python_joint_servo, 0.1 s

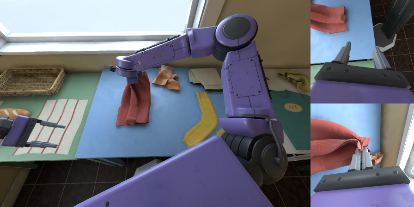R joints 118 25 58 102 51 83 -14, 587 -118 972, 53 -21 -82, 77 -29 57, 7. L joints 98 83 80 111 104 100 -137, 391 262 990, -25 -66 -71, -79 56 -24, 60. Torso joints 731. Base. Head -24 57. Camera 114 -28 1433, 49 -22 -84, -41 -91 0
right.servo_j([2.062, 0.440, 1.007, 1.777, 0.897, 1.440, -0.240])
right.gripper.move(0.007)
left.servo_j([1.712, 1.453, 1.398, 1.943, 1.821, 1.749, -2.394])
left.gripper.move(0.060)
torso.move(0.731)
base.move(0.000, 0.000, 0.000)
head.move(-0.419, 1.002)

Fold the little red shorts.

right.servo_j([2.000, 0.414, 0.962, 1.702, 0.795, 1.370, -0.181])
right.gripper.move(0.005)
left.servo_j([1.712, 1.453, 1.397, 1.942, 1.821, 1.749, -2.395])
base.move(0.000, 0.000, -0.001)
